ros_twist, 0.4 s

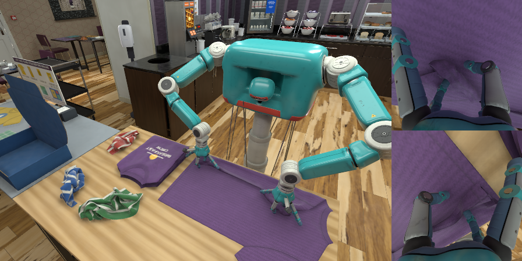R 323 -187 821, 1 0 -100, -100 -9 -1, 40, tips 0 -27 123, 96 0 109, 0 27 123, -96 0 108. L 362 243 821, -1 -1 -100, 95 -33 0, 40, tips 0 27 123, 97 0 108, 0 -27 123, -96 0 109. Base. Camera 1007 304 1590, -66 -51 -55, -60 80 -2

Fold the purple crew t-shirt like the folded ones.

right_twist: {linear: {x: 0.081, y: 0.009, z: 0.003}, angular: {x: 0.02, y: 0.01, z: 0.00}}
right_gripper: {position: 0.040}
right_thumb: {thumb_x: 0.000, thumb_y: 0.000, thumb_z: 0.000}
right_index: {index_x: 0.000, index_y: 0.000, index_z: 0.000}
right_middle: {middle_x: 0.000, middle_y: 0.000, middle_z: 0.000}
right_ring: {ring_x: 0.000, ring_y: 0.000, ring_z: 0.000}
left_twist: {linear: {x: 0.076, y: -0.023, z: 0.003}, angular: {x: 0.00, y: 0.00, z: 0.00}}
left_gripper: {position: 0.040}
left_thumb: {thumb_x: 0.000, thumb_y: 0.000, thumb_z: 0.000}
left_index: {index_x: 0.000, index_y: 0.000, index_z: 0.000}
left_middle: {middle_x: 0.000, middle_y: 0.000, middle_z: 0.000}
left_ring: {ring_x: 0.000, ring_y: 0.000, ring_z: 0.000}
cmd_vel: {linear: {x: 0.000, y: 0.000}, angular: {z: 0.000}}
